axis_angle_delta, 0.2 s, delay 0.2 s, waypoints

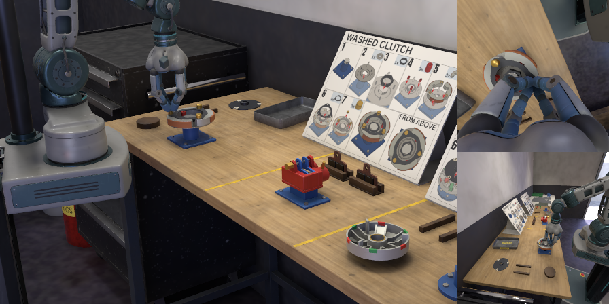R 320 230 107, 0 0 -100, -52 85 0, 4, tips 0 -11 159, 11 0 160, 0 11 160, -11 0 159. Base. Camera 26 -1599 654, 22 91 -35, 97 -25 -5

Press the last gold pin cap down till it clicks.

position: 0.0 0.0 -1.4; rotation: 0.99 -0.14 -0.03 0.2; gripper: 0.0; thumb: 0.0 0.6 -0.3; index: -0.9 0.0 -0.5; middle: 0.0 -1.1 -0.5; ring: 0.9 0.0 -0.4
base: 0.0 0.0 0.0
